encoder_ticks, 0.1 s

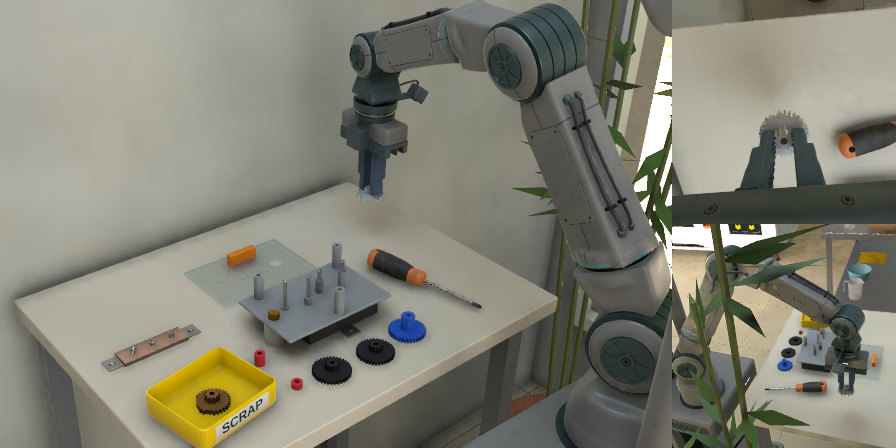R joints -20 26 -26 90 12 67 79, 582 11 949, 0 1 -100, -100 -4 0, 15. Torso joints 398. Camera -422 875 1617, 68 -54 -49, -61 -79 2
1820,2339,1753,3077,2188,2808,2946,15,398

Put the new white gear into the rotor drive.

1754,2293,1757,3108,2166,2819,3019,0,398
